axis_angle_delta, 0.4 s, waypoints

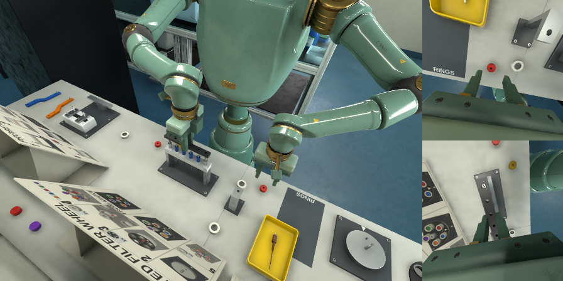R 455 22 160, -1 0 -100, -100 -1 1, 17. L 373 266 71, 1 0 -100, 2 -100 0, 46. Base. Camera 809 280 642, -61 -31 -73, -50 87 5

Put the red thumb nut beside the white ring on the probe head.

right position: 0.0 0.0 0.0; gripper: 0.0
left position: 0.0 0.4 -1.6; rotation: -0.07 -0.04 1.00 4.5
base: 0.0 0.0 0.0
